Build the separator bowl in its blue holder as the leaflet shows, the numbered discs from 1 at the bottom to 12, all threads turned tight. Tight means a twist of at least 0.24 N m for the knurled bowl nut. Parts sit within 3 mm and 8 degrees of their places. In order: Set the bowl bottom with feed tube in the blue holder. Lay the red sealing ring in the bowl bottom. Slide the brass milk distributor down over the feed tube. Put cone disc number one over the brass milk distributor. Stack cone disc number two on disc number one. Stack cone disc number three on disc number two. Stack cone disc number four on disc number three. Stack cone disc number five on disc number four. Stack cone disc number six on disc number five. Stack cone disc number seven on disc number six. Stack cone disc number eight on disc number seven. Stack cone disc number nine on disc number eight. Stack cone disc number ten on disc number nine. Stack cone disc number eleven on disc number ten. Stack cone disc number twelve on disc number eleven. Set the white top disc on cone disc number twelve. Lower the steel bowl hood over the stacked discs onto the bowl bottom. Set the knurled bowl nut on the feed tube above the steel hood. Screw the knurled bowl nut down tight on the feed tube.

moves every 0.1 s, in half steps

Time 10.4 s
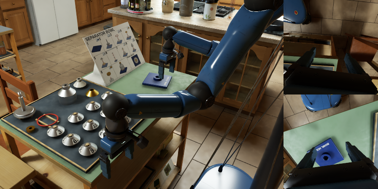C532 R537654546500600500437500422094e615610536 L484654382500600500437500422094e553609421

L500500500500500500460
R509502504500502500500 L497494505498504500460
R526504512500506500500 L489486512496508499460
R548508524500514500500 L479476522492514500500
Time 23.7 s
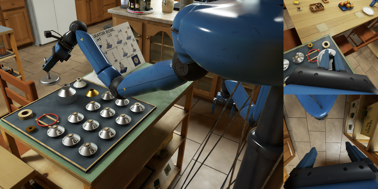C532 R621710531501600498407501536094e635664455 L397620490433571478469500595016e482625459

L597512557500514500500
L597514557500516500500
L597512557500516502500
L599514557500514502500
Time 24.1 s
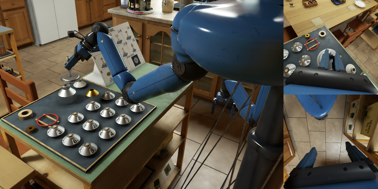C532 R621710531501600498407501536094e635664455 L417624503430570486480500598016e495633462

L598514559500514500500
L597514557500516500500
L597514557500516500500
L597514557500514500500
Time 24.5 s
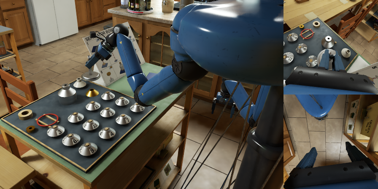C532 R621710531501600498407501536094e635664455 L438627516429571494492500600016e507638465

L597512557500514500500
L597512557500516500500
L597514555500516500500
L597514555500514500500
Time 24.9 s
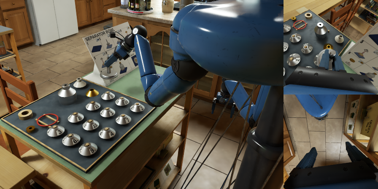C532 R621710531501600498407501536094e635664455 L460631528429571502503500600016e518640468

L595512556500514500500
L595512556500516500500
L597512555500516500500
L597512555502516500500
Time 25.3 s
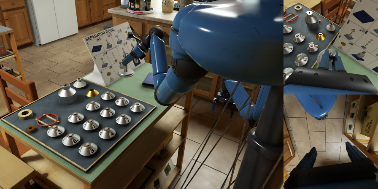C532 R621710531501600498407501536094e635664455 L480634541430571510515500599016e529640470

L597512555502516500500
L597512555500514500500
L597512557500514500500
L595516556500514500500
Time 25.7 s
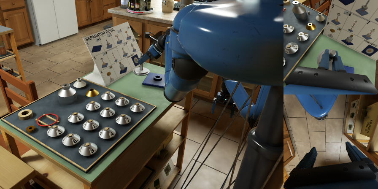C532 R621710531501600498407501536094e635664455 L502638554431570518526500597016e539637474

L595518554500512500500
L592518550500508500500
L584518546500506500500
L565516534
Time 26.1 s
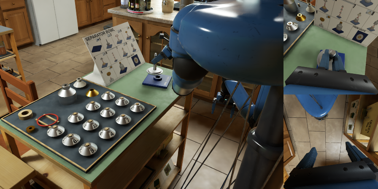C532 R621710531500600498407501536094e635664455 L521643565432570522531500595016e548632478

L543510521
L520504510
L507500504
hold
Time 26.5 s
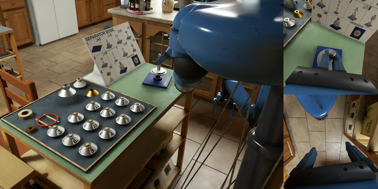C532 R621710531500600498407501536094e635664455 L525644567433571522531500595016e551629480

hold
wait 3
L500494498
L501494496
hold
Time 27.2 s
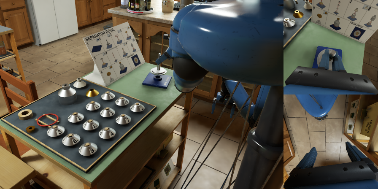C532 R621710531500600498407501536094e635664455 L525644567433571522531500595016e551629480

L500498498
hold
L500498500
L499506504
L497514505
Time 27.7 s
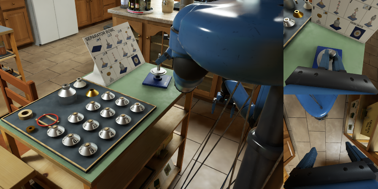C532 R621710531500600498407501536094e635664455 L524645568433571522531500595016e551629480

L497520504
L500524500
L500526500
L502522498
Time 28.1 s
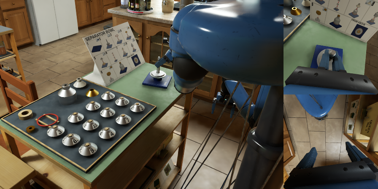C532 R621710531500600498407501536094e635664455 L524650568433570522531500595016e551630479

L500514498
hold
hold
L500502500500500500524
